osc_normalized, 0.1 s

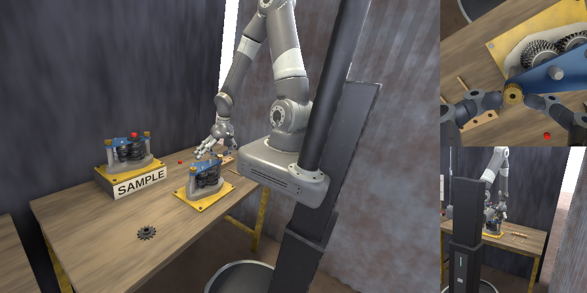R 393 -66 172, 0 0 -100, 49 87 0, 27, tips 0 -27 158, 30 124 157, 0 24 160, -30 123 159. Base. Camera -159 665 589, 56 -74 -37, -77 -63 9

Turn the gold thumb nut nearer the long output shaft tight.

[-0.005, 0.001, 0.000, 0.007, 0.000, 0.330, 0.76, 0.000, 0.015, 0.000, 0.000, 0.000, 0.000, 0.000, -0.016, 0.000, 0.000, 0.000, 0.000, 0.000, 0.000, 0.000]
